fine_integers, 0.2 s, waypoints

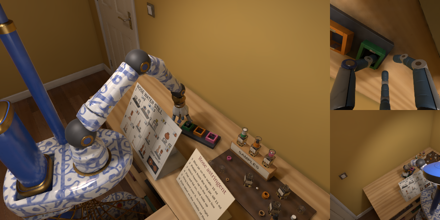R 544 214 39, 12 4 -99, -59 80 -4, 43, tips 0 -30 146, 25 15 146, -26 15 146. Base. Camera 217 -645 978, 19 71 -68, 96 -29 -4
54418,21377,3876,-9471,28598,41,4323,0,-2962,14640,2548,1497,14626,-2561,1498,14627,0,0,0

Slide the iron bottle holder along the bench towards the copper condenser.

53774,22972,3749,-9341,28661,216,4345,0,-2984,14646,2570,1510,14633,-2572,1511,14633,19,4,1
